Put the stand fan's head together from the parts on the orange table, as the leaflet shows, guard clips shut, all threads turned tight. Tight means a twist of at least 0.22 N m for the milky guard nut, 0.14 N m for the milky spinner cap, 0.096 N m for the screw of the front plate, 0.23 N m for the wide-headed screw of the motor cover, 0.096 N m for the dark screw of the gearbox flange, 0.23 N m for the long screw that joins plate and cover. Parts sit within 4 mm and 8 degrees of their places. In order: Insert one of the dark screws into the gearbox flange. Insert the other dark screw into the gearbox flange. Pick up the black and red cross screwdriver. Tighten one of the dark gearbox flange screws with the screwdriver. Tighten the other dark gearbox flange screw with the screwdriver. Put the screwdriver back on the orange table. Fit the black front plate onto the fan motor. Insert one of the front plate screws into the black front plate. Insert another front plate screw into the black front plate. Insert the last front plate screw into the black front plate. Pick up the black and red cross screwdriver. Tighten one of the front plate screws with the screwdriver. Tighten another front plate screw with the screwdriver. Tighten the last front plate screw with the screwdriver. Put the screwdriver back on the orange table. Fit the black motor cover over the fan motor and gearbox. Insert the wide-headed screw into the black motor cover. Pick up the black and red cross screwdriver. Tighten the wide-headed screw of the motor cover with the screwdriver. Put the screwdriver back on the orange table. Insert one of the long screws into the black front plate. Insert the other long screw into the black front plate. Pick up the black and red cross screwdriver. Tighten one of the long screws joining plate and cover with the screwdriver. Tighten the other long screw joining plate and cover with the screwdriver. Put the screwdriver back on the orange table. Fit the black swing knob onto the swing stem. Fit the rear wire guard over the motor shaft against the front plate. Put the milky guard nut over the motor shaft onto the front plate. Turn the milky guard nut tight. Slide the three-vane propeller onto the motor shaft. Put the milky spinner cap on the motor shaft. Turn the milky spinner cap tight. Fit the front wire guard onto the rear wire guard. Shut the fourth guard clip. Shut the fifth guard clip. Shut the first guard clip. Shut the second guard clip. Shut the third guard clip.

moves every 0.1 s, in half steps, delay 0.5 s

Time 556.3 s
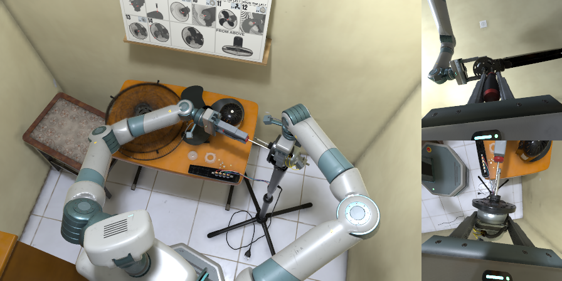C564 R555823390502600499552500586082e584746311 L522828409587497450505600503030e384835412

L496498500
L494498501
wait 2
L499498497
L506498494
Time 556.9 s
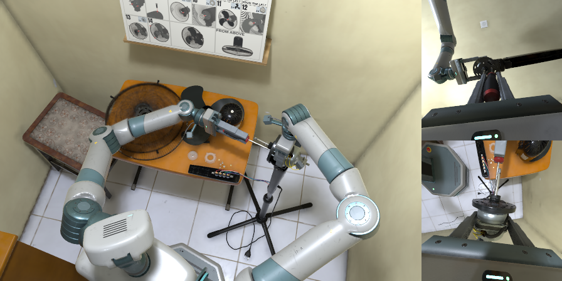C564 R555823390502600499552500586082e584746311 L522828409587497450505600502030e384835412

L513496491
hold
L507498493
hold
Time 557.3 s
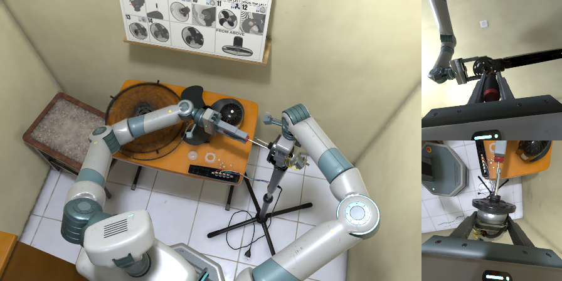C564 R555823390502600499552500586082e584746311 L522828409587497450505600503030e384835412

hold
L506498494539498479500e512508496
L506498494578498459500
L506498494608496440500
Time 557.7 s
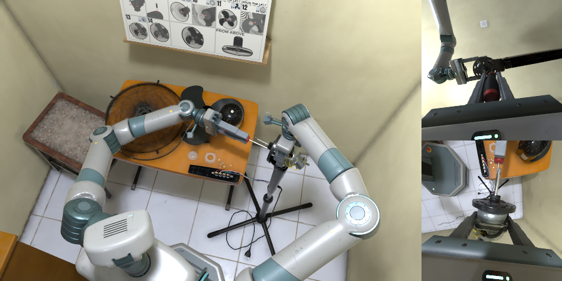C564 R555823390502600499552500586082e584746311 L523828409587497450505600503030e385835412

L506498494621496431500
L506498494624496429500
L506498494627496428500
L507498493628496427500
L507498493628496427500
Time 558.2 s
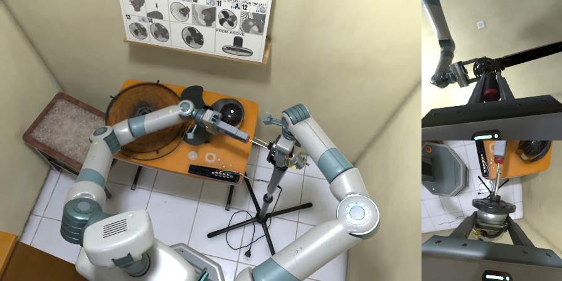C564 R555823390502600499552500586082e584746311 L523828409587498450517596524030e386837411

L507498493628496427500
L505496492627496428500
L505496492627496428500
L505496492627496428500
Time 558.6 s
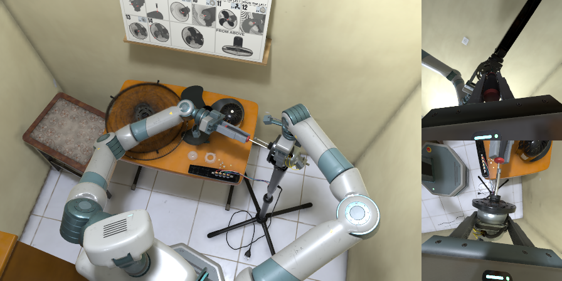C564 R555823390502600499552500586082e584746311 L523828409587498450544549575030e389844406

L505498492628496427500
L505498492628498427500
L505498492628498427500
L505498492622498430500
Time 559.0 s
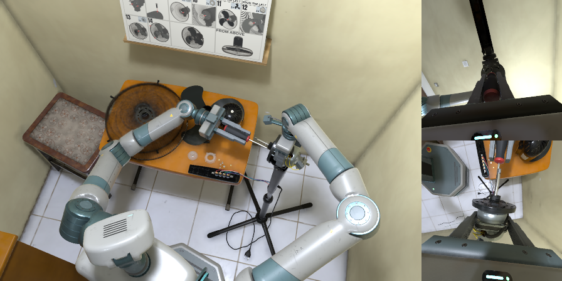C564 R555823390502600499552500586082e584746311 L523827409587498451547473584030e393851401

L505498492588498449500
L505498492552500469500
hold
hold
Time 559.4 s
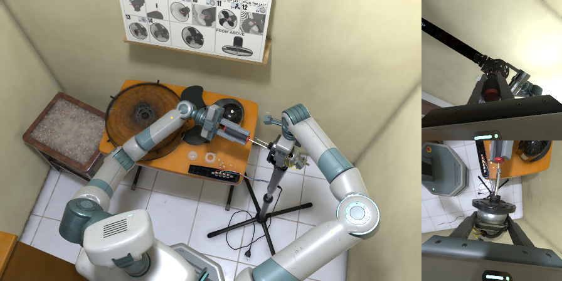C564 R555823390502600499552500586082e584746311 L523827409587498451522413543030e397856397

hold
L505498492
L504498493
L494498499
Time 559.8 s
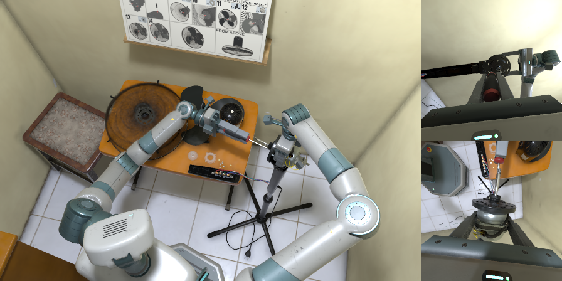C564 R555823390502600499552500586082e584746311 L523827409587497451497400500030e400858394

L482498506495500504500
L469498511463502522500
L463500517424502542500
L473500516395504559500
L487498513380504567500
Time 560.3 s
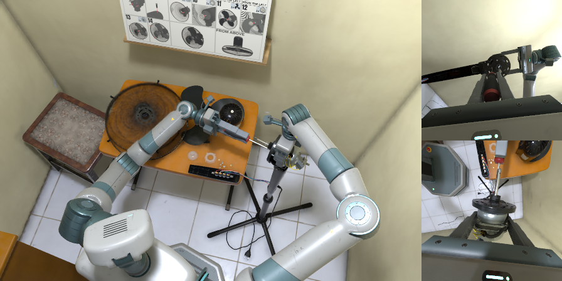C564 R555823390502600499552500586082e584746311 L523827409587497451495400498030e400858394

L498496511377504569500e475462536
L502496508374504570500
L502498508373504572500
L502498508373504572500
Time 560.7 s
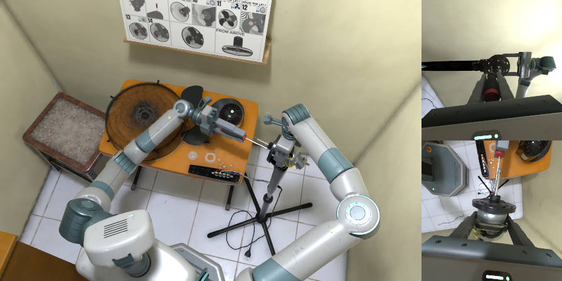C564 R555823390502600499552500586082e584746312 L519828411587497451513405528030e395856396

L504496509373504572500
L503496507373504572500
L503494507373504572500
L503494507372504573500
